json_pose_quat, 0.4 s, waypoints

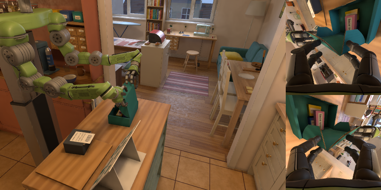R 616 -71 216, 13 79 -60, -16 61 77, 65, tips 18 -40 147, 18 40 147, -18 40 147, -18 -40 147. L 627 104 216, 4 -80 -60, 24 59 -77, 65, tips 19 41 147, 18 -40 147, -18 -40 147, -18 40 147. Base. Camera 883 -1007 808, -13 85 -51, 98 17 3
{"right": {"position": [0.616, -0.071, 0.216], "rotation": [0.096, -0.043, 0.892, 0.439], "gripper": 0.065, "thumb": [0.018, -0.040, 0.147], "index": [0.018, 0.040, 0.147], "middle": [-0.018, 0.040, 0.147], "ring": [-0.018, -0.040, 0.147]}, "left": {"position": [0.627, 0.104, 0.216], "rotation": [0.071, 0.098, 0.888, -0.443], "gripper": 0.065, "thumb": [0.019, 0.041, 0.147], "index": [0.018, -0.040, 0.147], "middle": [-0.018, -0.040, 0.147], "ring": [-0.018, 0.040, 0.147]}, "base": [0.000, 0.000, 0.000]}

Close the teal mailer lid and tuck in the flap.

{"right": {"position": [0.575, -0.070, 0.189], "rotation": [0.217, -0.135, 0.875, 0.411], "gripper": 0.064, "middle": [-0.018, 0.041, 0.147], "ring": [-0.018, -0.041, 0.147]}, "left": {"position": [0.582, 0.099, 0.189], "rotation": [0.197, 0.176, 0.867, -0.422], "gripper": 0.064, "thumb": [0.019, 0.039, 0.147], "index": [0.018, -0.041, 0.147], "ring": [-0.018, 0.041, 0.147]}}
